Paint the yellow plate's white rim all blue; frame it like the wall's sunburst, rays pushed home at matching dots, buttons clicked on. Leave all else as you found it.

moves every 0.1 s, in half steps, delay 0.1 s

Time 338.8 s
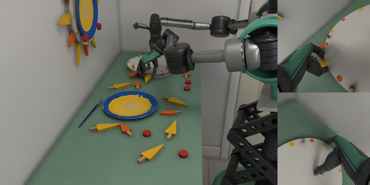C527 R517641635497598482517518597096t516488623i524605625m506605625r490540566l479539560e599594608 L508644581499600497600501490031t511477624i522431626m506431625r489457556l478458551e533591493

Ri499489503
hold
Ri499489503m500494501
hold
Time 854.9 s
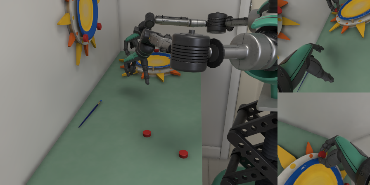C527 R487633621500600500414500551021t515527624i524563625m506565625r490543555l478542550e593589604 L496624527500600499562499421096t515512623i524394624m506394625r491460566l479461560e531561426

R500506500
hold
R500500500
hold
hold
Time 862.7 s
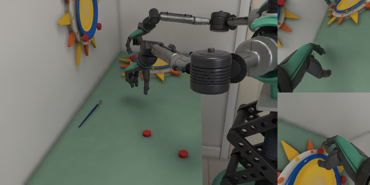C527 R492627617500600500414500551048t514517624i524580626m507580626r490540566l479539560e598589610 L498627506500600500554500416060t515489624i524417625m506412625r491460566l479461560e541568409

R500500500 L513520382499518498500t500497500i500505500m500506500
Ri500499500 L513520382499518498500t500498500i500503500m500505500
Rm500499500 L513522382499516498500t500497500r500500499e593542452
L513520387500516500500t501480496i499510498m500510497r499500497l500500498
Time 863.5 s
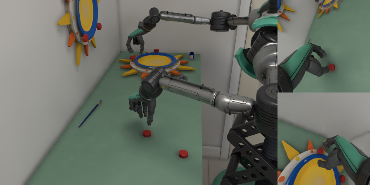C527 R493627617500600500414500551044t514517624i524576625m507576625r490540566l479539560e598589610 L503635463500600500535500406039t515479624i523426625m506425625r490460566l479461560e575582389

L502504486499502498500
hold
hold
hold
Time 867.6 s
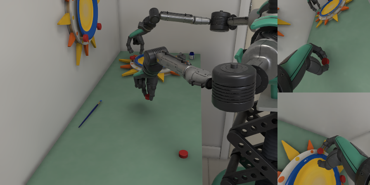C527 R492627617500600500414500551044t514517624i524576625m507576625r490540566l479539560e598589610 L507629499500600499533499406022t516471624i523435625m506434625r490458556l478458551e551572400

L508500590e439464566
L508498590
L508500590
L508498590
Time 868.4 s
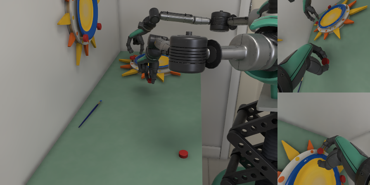C527 R492627617500600500414500551044t514517624i524576625m507576625r490540566l479539560e598589610 L510629535500600499533499405022t516471624i523435625m506434625r490458556l478458551e529562429

L508498590e478490587
L508498590e483494584
L509502587e488498588
L508498590
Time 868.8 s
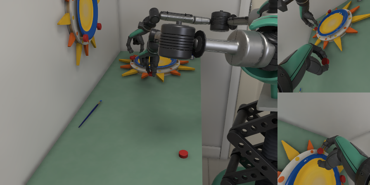C527 R493627617500600500414500551044t514517624i524576625m507576625r490540566l479539560e598589610 L512629553500600499533499405022t515471624i523435625m506434625r490457556l478458551e524560447

L508498590
L507498588
L507498588e508504585
L507500588
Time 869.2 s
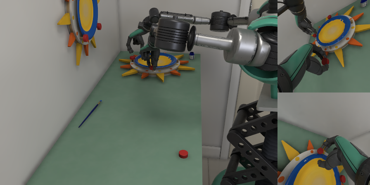C527 R492627617500600500414500551044t514517624i524576625m507576625r490540566l479539560e598589610 L514629571500600499533500405022t515471624i523435625m506434625r490457556l478458551e524561465

L507506579
L504518558
L501520533
L500510513
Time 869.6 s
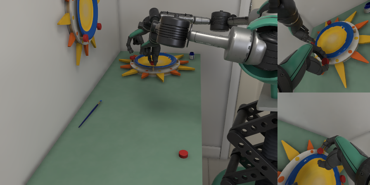C527 R493627617500600500414500551044t514517624i524576625m507576625r490540566l479539560e598589610 L515630586500600499533499405022t515471624i523435625m506434625r490457556l478458551e526564480

L501502502
hold
hold
hold
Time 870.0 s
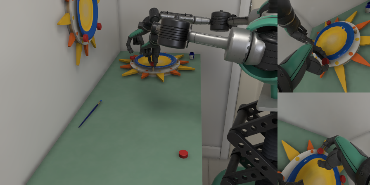C527 R492627617500600500414500551044t514517624i524576625m507576625r490540566l479539560e598588610 L515632588499600500533500406022t515471624i523435625m506434625r490457556l478458551e527565482

hold
L499506498
L499512498
L499514498
L500510500
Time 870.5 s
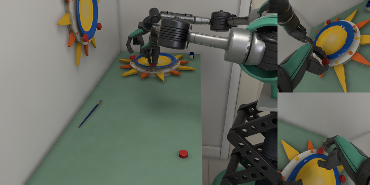C527 R492627617500600500414500551044t514517624i524576625m507576625r490540566l479539560e598588610 L515633588499600500533500406022t515471624i523435625m506434625r490457556l478458551e527565482

L500510500
L500510500
L500508500
hold
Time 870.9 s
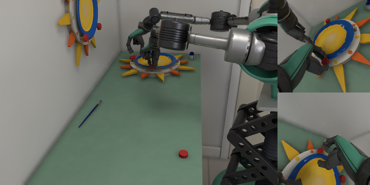C527 R493627617500600500414500551044t514517624i524576625m507576625r490540566l479539560e598589610 L515635588499600500533500405022t515471624i523435625m506434625r490457556l478458551e527567482

L499502498499500498500
hold
hold
hold
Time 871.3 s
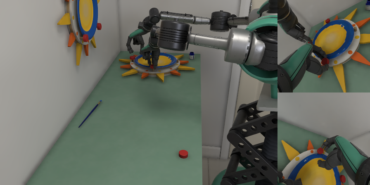C527 R493627617500600500414500551044t514517624i524576625m507576625r490540566l479539560e598589610 L515635588500600500533500405022t515471624i523435625m506434625r490457556l478458551e527567482

L499500503
L499500507
L499500507
hold
Li499505499m500507497
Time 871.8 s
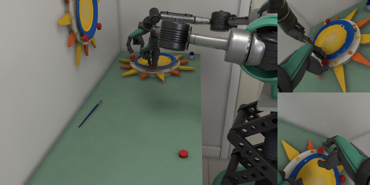C527 R493627617500600500414500551044t514517624i524576625m507576625r490540566l479539560e598589610 L515635589500600499533499406022t515473624i523436625m506435625r490457556l478458551e527567483

hold
hold
L501500497
L503500492
L503500492e498490492
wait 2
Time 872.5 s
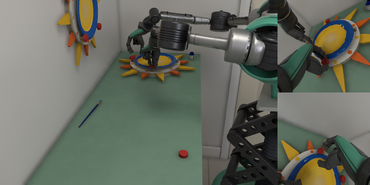C527 R492627617500600500414500551044t514517624i524576625m507576625r490540566l479539560e598589610 L515635588500600500533500405022t515471624i523435625m506434625r490457556l478458551e526566482

hold
L500500500
L499500503
L499500503
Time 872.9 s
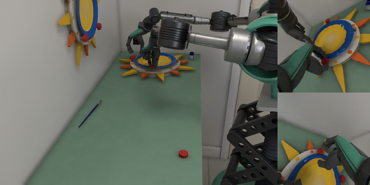C527 R492627617500600500414500551044t514517624i524576625m507576625r490540566l479539560e598589610 L515635588500600500533500405022t515471624i523435625m506434625r490457556l478458551e527566482

L499500503
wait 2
Lt501488497i499506499m500507498
L500498500t500496499i500502499m500503499
Lt500501500i500499500m500499500
L498496501t500501500i500498500
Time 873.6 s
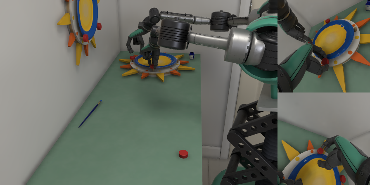C527 R492627617500600500414500551044t514517624i524576625m507576625r490540566l479539560e598589610 L515635588500600500533500405023t515472624i523435625m506433625r490457556l478458551e527566483

Lt500501500i500498500m500498500
L498496501t500502500i500497500m500497500
L498492501t500505500i500494500m500494500r500501501l500501501
L498484501t500508500i500494500r500500503
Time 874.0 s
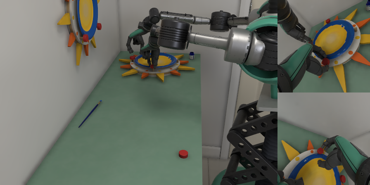C527 R492627617500600500414500551044t514517624i524576625m507576625r490540566l479539560e598589610 L515635588500600500533500405028t515474624i523432625m506431625r490457556l478458551e527566483

L500476500t500506500i500495500m500496500r500502506l501502505
L503474496r500501504l501501504
L505478488r500502506l500500505
L509486478r500501505l500501504
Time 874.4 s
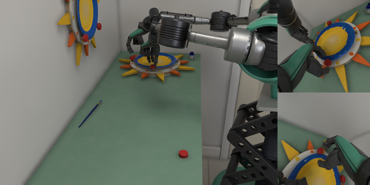C527 R492627617500600500414500551044t514517624i524576625m507576625r490540566l479539560e598589610 L515630588500600500533500405040t514481624i523426625m506426625r490459561l478460555e527565482

L512496470r500502503l501501504
L511504468r500500502
L507512479
L505518491
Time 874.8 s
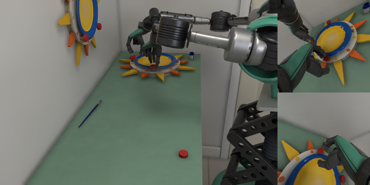C527 R492627617500600500414500551044t514517624i524576625m507576625r490540566l479539560e598589610 L517630582500600500533500406040t514481624i523426625m506426625r490460565l479461559e525563477

L502520499e501502502
L501520502
L502520499
L501526497m501499501
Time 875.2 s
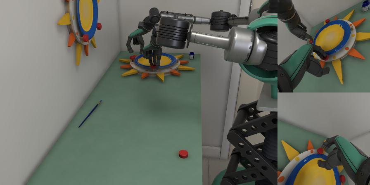C527 R493627617500600500414500551044t514517624i524576625m507576625r490540566l479539560e598588610 L517632582500600501533501406039t514481624i523427625m506427624r490460566l479461560e525563476

L501526497m501498501
Li501498501
Li501497501m501497502
Lm501496502
Li501496501
R512500503 L502512499t501501500i500494501m501493502
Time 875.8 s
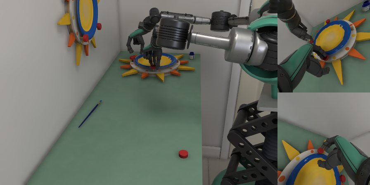C527 R493627617500600500414500551044t514517624i524576625m507576625r490540566l479539560e598589610 L517633582499600502533502406038t514481624i524428625m506428624r490460566l479461560e525564476

R537500502 L502492499495502498500i500493501
R569500504e563506547 L502476490i500493501m501493502
R595498503e586506558 L503466470497502499500i500496501m500494502
R614494502e602504557 L508472438500504500500i500502500m499501500
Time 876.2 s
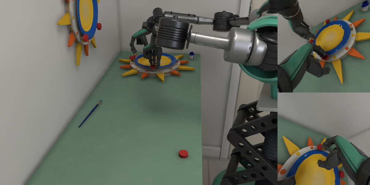C527 R499627617500600500414500551044t514517624i524576625m507576625r490540566l479539560e605590615 L517631582500600500532500405045t515482624i524422626m507422626r490460566l479461560e525563475

R622494498e609504549 L512490407500506500500m499503499
R622492498e611494541 L513498389500508500500i500503499
R623498500 L512506383497508499500m500502499
R623498502 L512508383497508499500e510502384
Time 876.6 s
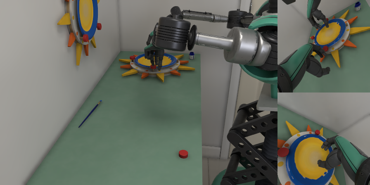C527 R522625617499600500414499551044t514517624i524576625m507576625r490540566l479539560e626590625 L518628566499600501529501404044t515482624i524423626m506423626r490460566l479461560e524560459

R623496502 L513508382499508498500e520504386
R623496500 L513506382500508500500e530506383
R623496500 L513506382498508501500
R623496500 L513506382497508499500
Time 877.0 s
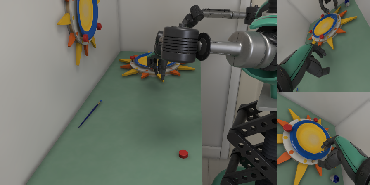C527 R547625617500600501414499551044t514517624i524576625m507576625r490540566l479539560e650585629 L521629542499600501524501403043t515482624i524424625m506424625r490460566l479461560e527561436

R623496502 L513508382499508498500
R616496501 L512506383499508498500
R603496501 L512506383497508499500
R579496502 L512506383497508499500
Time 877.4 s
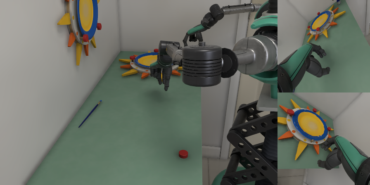C527 R571624617500600500414500551044t514517624i524576625m507576625r490540566l479539560e676573624 L523630519499600501519501402043t515482624i524424625m506424625r490460566l479461560e539567412

R552498501 L513508382498508501500
R529500499 L513508382498508501500
R512500501 L512508383497508499500e623554437
L511506381499508498500
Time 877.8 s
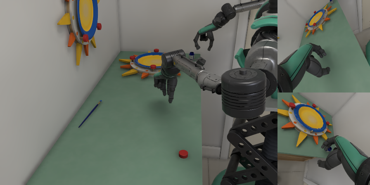C527 R583624617500600500414500551044t514517624i524576625m507576625r490540566l479539560e688563616 L526632496499600500513501401043t515482624i524424625m506424625r490460566l479461560e560576394

L512506383499508498500
L513508380497508499500
L511508381497508499500e603532492
Re500508500 L511506381497508499500e594528501
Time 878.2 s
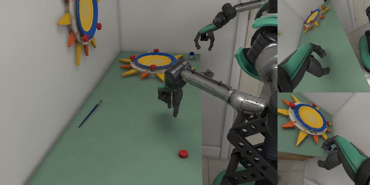C527 R583624617501600500414501551044t514517624i524576625m507576625r490540566l479539560e688563616 L528633473499600501508501400043t515482624i524424625m506424625r490460566l479461560e585586387

L513506380499508498500e583526506
L513506382497508499500e571516508
L512506387497508499500e553506508
L509506404497506499500e537504507
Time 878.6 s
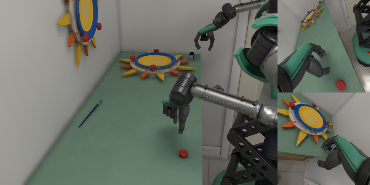C527 R583624617500600500414500551044t514517624i524576625m507576625r490540566l479539560e688564616 L531634450499600501503501400043t515482624i524424625m506424625r490460566l479461560e603591387

L507504428499504498500
L505502451499504498500
L504502467
L501500479
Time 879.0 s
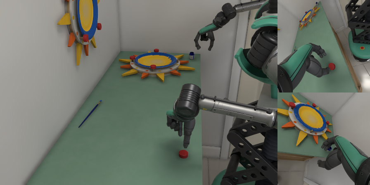C527 R583624617501600500414500551044t514517624i524576625m507576625r490540566l479539560e688564616 L532635434499600501499501400043t515482624i524424625m506424625r490460566l479461560e609592389

hold
hold
hold
L498522501
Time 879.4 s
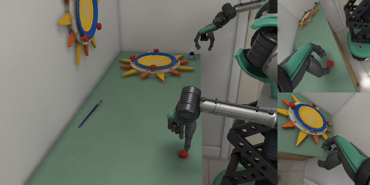C527 R583624617501600500414501551044t514517624i524576625m507576625r490540566l479539560e688564616 L532635432500600500499500400043t515482624i524424625m506424625r490460566l479461560e609591389

L498542501
L498548501
L497536499e501508502
L498528501e499512503
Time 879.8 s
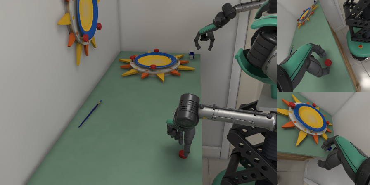C527 R583624617501600500414501551044t514517624i524576625m507576625r490540566l479539560e688564616 L532641432500600500499500400043t515482624i524424625m506424625r490460566l479461560e609591388

L500522500e501506502
L500516500
hold
hold
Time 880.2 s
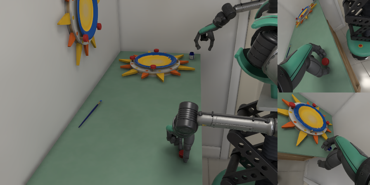C527 R583624617500600500414500551044t514517624i524576625m507576625r490540566l479539560e688564616 L532646432500600500499500400043t515482624i524424625m506424625r490460566l479461560e609593389

L502500499
hold
Lt500495500i500505500m500505500
L500502500t500490500i500511500m500511500
Lt500489500i500511500m500512500
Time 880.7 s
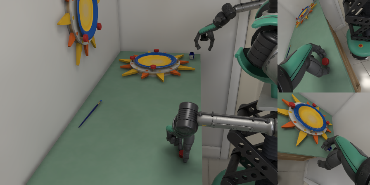C527 R583624617501600500414501551044t514517624i524576625m507576625r490540566l479539560e688564616 L532646432500600500499500400042t515481624i524425625m506424625r490460566l479461560e609593389

Lt500490500i500511500m500511500
Lt500495500i500505500m500505500
Lt500501500i499500500m500501500
Lt500494498i499502499m500503498r500500499l500500499
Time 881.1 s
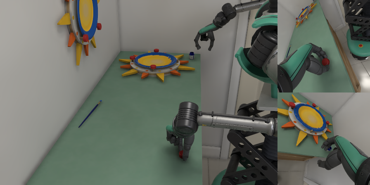C527 R583624617501600500414500551044t514517624i524576625m507576625r490540566l479539560e688564616 L532646432500600500499500400024t516474625i524436626m506435626r490460566l479461560e609593389

Lt501486496i499506498m500507497r500500497l500500498
Lt501481494i499509497m499509496l501500497
Lt501482495r500500497
Lm499510497r500500497l501499497
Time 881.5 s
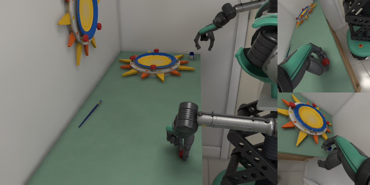C527 R583624617501600500414501551044t514517624i524576625m507576625r490540566l479539560e688564616 L532646432500600500499500400022t516473624i524436625m506435625r490460564l479461558e609593389

hold
Lm500509497r500500497l500500498
Lr499500497l500500498
L500494500
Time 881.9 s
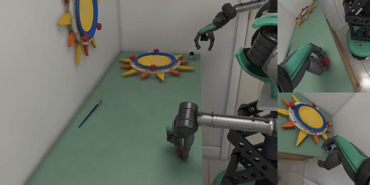C527 R583624617501600500414501551044t514517624i524576625m507576625r490540566l479539560e688564616 L532646432500600500499500400021t516472624i524436625m506436625r491460560l479460555e609593389

L500478500i499508498r500499497l500499498
L500456500
L500434500e499494498
L503430514t500482495r499499499l500499499e495496498
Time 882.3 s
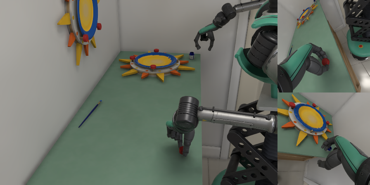C527 R583624617501600500414501551044t514517624i524576625m507576625r490540566l479539560e688564616 L532640432500600500499500400021t516473624i524436625m506436625r491459557l479460552e609592389

L504436540e488498497
L505456564e480498496
L506476581r500499499l500499499e475494494
L507490588e471492494
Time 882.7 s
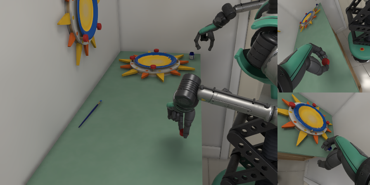C527 R583624617501600500414501551044t514517624i524576625m507576625r490540566l479539560e688564616 L533629441500600500499500400021t515472624i524436625m506436625r490458557l478459552e607591388

L508500590e465490493
L506498590e457494494
L508500590
L507498592
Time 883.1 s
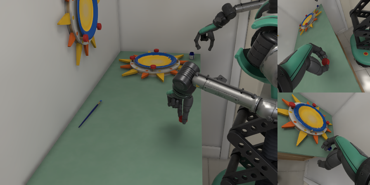C527 R583624617501600500414501551044t514517624i524576625m507576625r490540566l479539560e688564616 L534629459500600499499499400021t515472624i524436625m506436625r490458556l478458551e599589387

L509500591
L508500590
L508500590e417480512
L506500590
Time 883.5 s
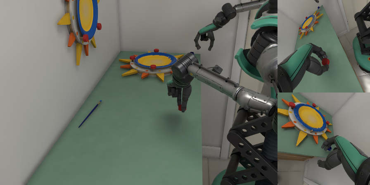C527 R583624617501600500414500551044t514517624i524576625m507576625r490540566l479539560e688564616 L536629477500600499499499400021t515472624i524436625m506436625r490458556l478458551e586585387

L507500592
L509500591
L508498590
L506498590503500501500
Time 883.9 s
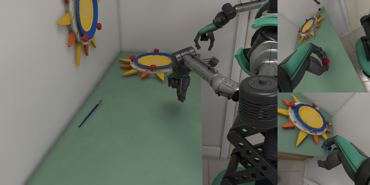C527 R583624617501600500414501551044t514517624i524576625m507576625r490540566l479539560e688564616 L538629495500600499499499400021t515472624i524436625m506436625r490458556l478458551e566578391

L505500591
L506500590
L506498590e415458582
L506498590
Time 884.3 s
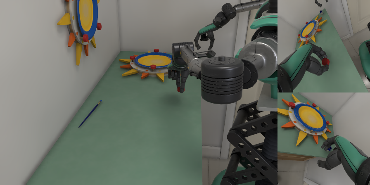C527 R583624617501600500414501551044t514517624i524576625m507576625r490540566l479539560e688564616 L540629513500600499499499400021t515472624i524436625m506436625r490458556l478458551e547571404

L505498591
L507500592
L507500592
L506498590e459482598
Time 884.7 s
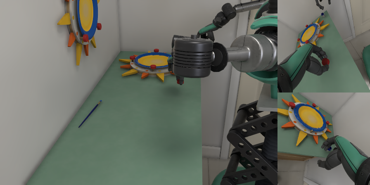C527 R583624617501600500414501551044t514517624i524576625m507576625r490540566l479539560e688564616 L541629531500600499499499400021t515472624i524436625m506436625r490458556l478458551e532563422

L506498590e467484596
L506498590e475486599
L506498590e481488594
L506500590
